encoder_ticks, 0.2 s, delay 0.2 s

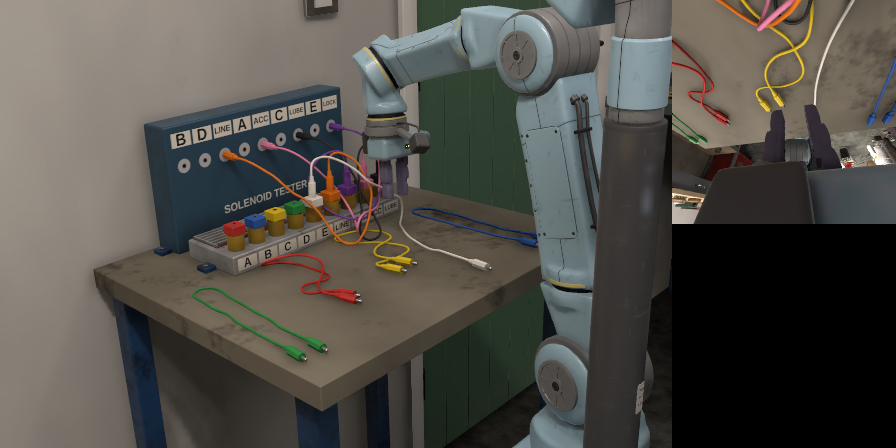R joints 15 9 6 97 -27 95 -35, 458 -63 107, -9 6 -99, -5 -100 -5, 21. Torso joints 296. Camera -374 836 504, 69 -64 -34, -70 -72 -5
2220,2150,2115,3157,1737,3131,1646,21,296

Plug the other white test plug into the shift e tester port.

2263,2236,2131,3173,1453,3528,1447,21,295
